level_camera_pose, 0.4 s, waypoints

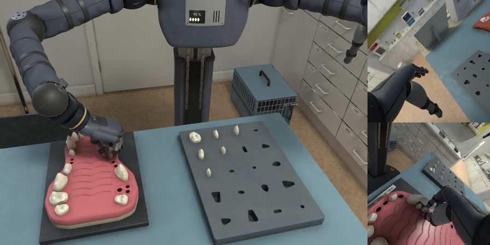R -178 611 631, 1 100 0, 96 -1 29, 2, tips 15 35 124, 16 58 125, 7 45 65, -10 42 57, -22 41 52. L 382 357 622, 0 100 0, -8 0 100, 96, tips 15 12 123, 21 -106 124, 4 -106 125, -13 -107 122, -28 -104 102. Base. Camera 682, 1 63 78, 100 -2 0
R456653408501600500596499529002t500500500i500500500m500500500r500500500l500500500 L596589405500600500492500600096t500500500i500500500m500500500r500500500l500500500 B500500500

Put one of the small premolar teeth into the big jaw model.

R456653408501600500596499529003t500498500i500502500l501499501
